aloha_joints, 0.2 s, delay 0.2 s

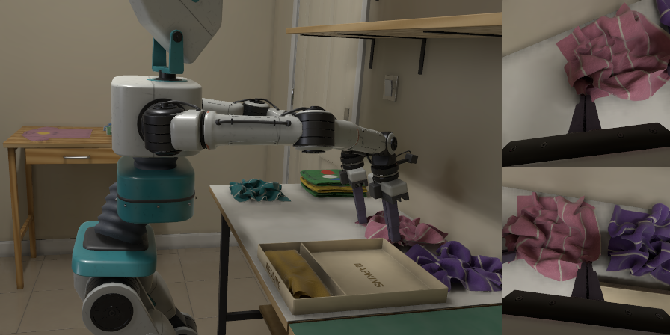R joints 94 19 -108 58 -88 67 -139, 660 -164 37, 26 0 -97, -1 -100 0, 2. L joints 85 1 -95 40 84 -70 27, 664 36 16, 24 -6 -97, -24 -97 0, 2. Torso joints 308. Base. Camera -30 -1318 513, 23 94 -23, 97 -23 5
[1.481, 0.010, -1.655, 0.690, 1.467, -1.221, 0.472, 0.02, 1.635, 0.338, -1.878, 1.020, -1.536, 1.161, -2.433, 0.01, 0.308, 0.000, 0.000, 0.000]

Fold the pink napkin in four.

[1.510, 0.049, -1.655, 0.776, 1.450, -1.254, 0.598, 0.00, 1.658, 0.345, -1.872, 1.045, -1.533, 1.181, -2.419, 0.00, 0.307, 0.000, 0.000, 0.000]
